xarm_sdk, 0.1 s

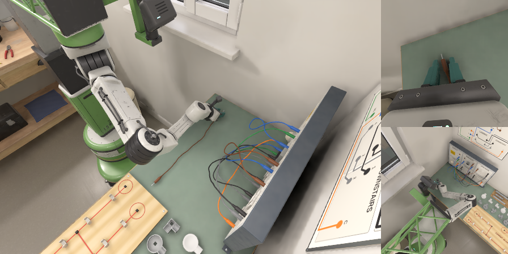R 669 379 884, 13 75 -64, 99 -17 0, 26. Base. Camera 994 -226 1691, -39 43 -81, 76 65 -2
arm.set_servo_cartesian([669.0, 379.4, 884.1, -180.0, -49.9, 80.1])
arm.set_gripper_position(235)
base.move(0.0, 0.0, 0.0)

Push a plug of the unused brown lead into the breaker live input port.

arm.set_servo_cartesian([669.1, 381.1, 877.6, -180.1, -50.0, 80.2])
base.move(0.1, 0.0, 0.0)
